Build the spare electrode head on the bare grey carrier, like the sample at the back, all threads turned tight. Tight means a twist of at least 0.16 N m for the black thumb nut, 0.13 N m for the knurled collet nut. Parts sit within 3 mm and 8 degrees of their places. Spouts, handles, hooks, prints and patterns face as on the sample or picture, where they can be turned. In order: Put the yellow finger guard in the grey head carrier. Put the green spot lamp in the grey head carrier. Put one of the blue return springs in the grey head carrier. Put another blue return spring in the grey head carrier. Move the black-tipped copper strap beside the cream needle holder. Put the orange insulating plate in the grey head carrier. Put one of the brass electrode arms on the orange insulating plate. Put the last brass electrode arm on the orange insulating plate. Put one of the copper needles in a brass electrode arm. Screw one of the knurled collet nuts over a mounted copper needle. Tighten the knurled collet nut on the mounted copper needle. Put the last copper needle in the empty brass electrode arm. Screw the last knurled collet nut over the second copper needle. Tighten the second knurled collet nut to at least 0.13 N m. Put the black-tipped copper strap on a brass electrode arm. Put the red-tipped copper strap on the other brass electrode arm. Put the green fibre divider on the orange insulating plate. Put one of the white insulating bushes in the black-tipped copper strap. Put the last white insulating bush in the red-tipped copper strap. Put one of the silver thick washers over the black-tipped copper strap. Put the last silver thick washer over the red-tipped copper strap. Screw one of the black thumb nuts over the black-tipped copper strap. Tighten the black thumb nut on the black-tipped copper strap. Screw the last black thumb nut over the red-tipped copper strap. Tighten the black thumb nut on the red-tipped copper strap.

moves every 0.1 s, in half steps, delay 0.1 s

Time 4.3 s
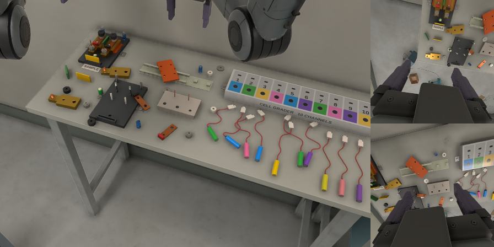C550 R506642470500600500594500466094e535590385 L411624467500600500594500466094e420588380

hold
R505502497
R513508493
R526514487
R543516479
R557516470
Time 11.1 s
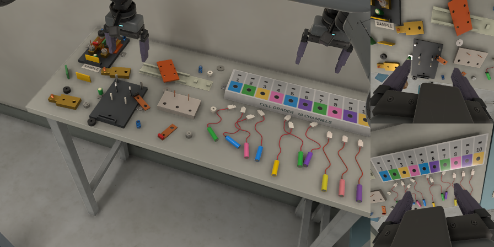C550 R593650433500600500594500467094e587592342 L462663456500600500594500466094e417572399

R500530500e500532500 L500530500e500532500
R500538498e500542500 L500538498e500542500
R500534500e500538500 L500534500e498536500
R500522500e500524500 L500522500e498524500
hold
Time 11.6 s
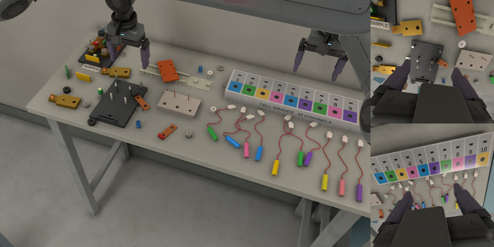C550 R593658432500600500594500467094e587601342 L462671456500600500594500466094e417581399

hold
hold
hold
L481508508500482500460
L460516514500460500460
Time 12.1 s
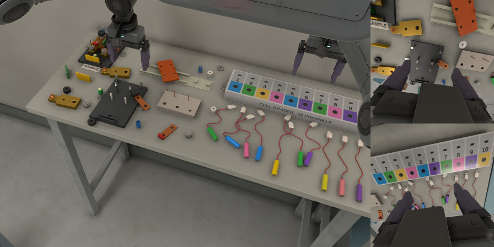C550 R593659432500600500594500467094e587601342 L462672456500600500595500468094e417581398

L440524518500440500460
L429530522500426500460
L423532523500420500460
L421530524500418500460
L421530524500418500460
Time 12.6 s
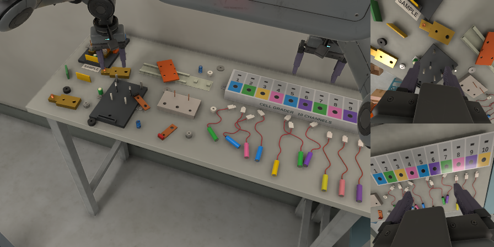C550 R593659432500600500594500467094e587601342 L443679462500600500595500532053e420583395

L421530526502418502500
L425530525502420502500
L427530524500424500500
L440524518500442500500
L458516512500462502500
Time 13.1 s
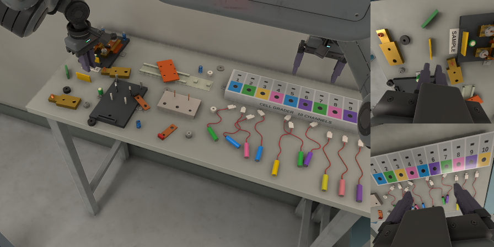C550 R593659432500600500594500467094e587601342 L423688468501600500547500588014e425587399

L479508506500482502500
hold
hold
hold
L498514500500500500500
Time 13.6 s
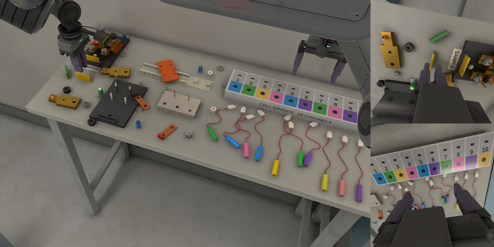C550 R593659432500600500594500467094e587601342 L418689469500600500536500593014e426587400

L496530501
L498536500
L500536500
L500528500
L500516500
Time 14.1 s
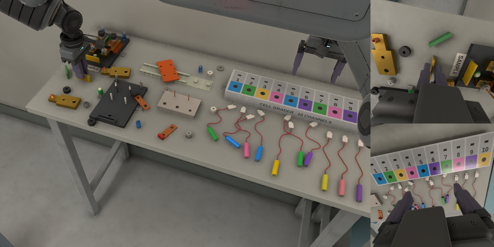C550 R593659432500600500594500467094e587601342 L418697469500600500536500593014e428587404

L500506500
hold
hold
L500500500500500500486
hold
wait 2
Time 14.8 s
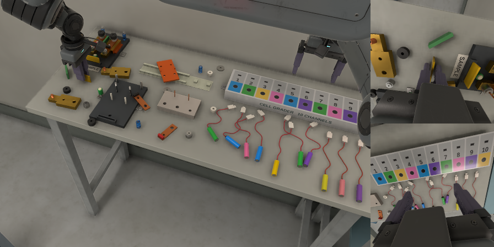C550 R593659432500600500594500467094e587601342 L418699470500600500536500593003e429588405

hold
hold
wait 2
L500484500
L501466496
L511454475
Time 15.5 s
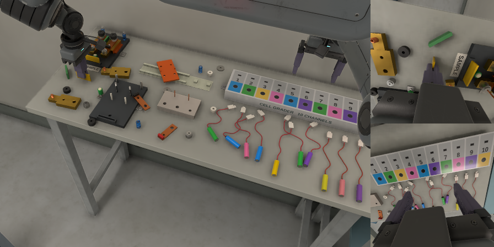C550 R593659432500600500594500467094e587601342 L418695469500600500536500593002e427587403

L527450452499500496500
L541462429
L549476417497498496500e498500415
L554490410497498496500
L552498410499498496500
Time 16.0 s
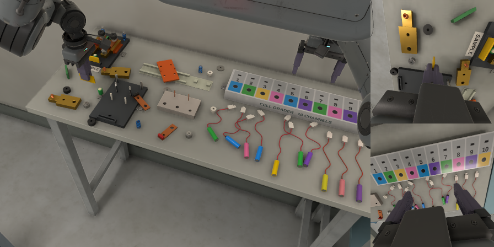C550 R593659432500600500594500467094e587601342 L429686450502600499535500594002e426587380

L552506410499500494500
L552512412
L549518417497498496500
L546522424
L531522449500500498500
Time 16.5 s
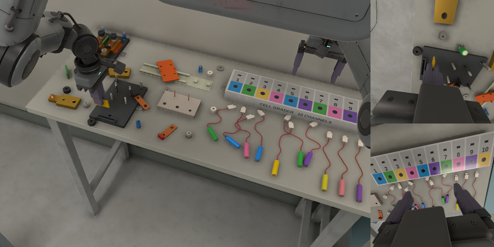C550 R593659432500600500594500467094e587601342 L443689427506600498534500594002e430585360

L515520473
L504512491500500498500
L502506498
hold
L500500500
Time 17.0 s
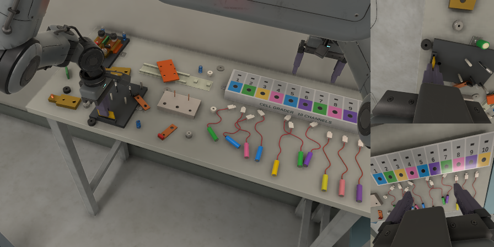C550 R593659432500600500594500467094e587601342 L445692423507600498534500594002e431584358

hold
L500506500500500502500
L498512500501500504500
hold
L500502500
hold
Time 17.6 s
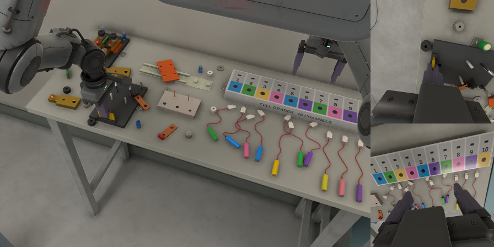C550 R593659432500600500594500467094e587601342 L445694423505600498534500594002e431585358

hold
L498500500500502498500
L496500503
L496502503503500506500
L500504500504500511500
L500502500504500509500
